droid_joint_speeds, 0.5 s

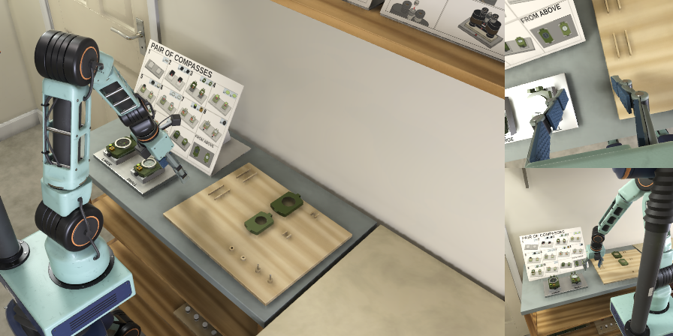R joints -9 9 21 137 -44 20 68, 412 154 99, 38 1 -93, 2 -100 0, 82. Torso joints 352. Base. Camera -271 -859 1147, 53 54 -65, 72 -69 2

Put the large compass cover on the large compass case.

[0.92, 0.34, 0.29, -0.52, 0.70, 0.34, -1.37, 0.40, -0.001, 0.000, 0.000, 0.000]
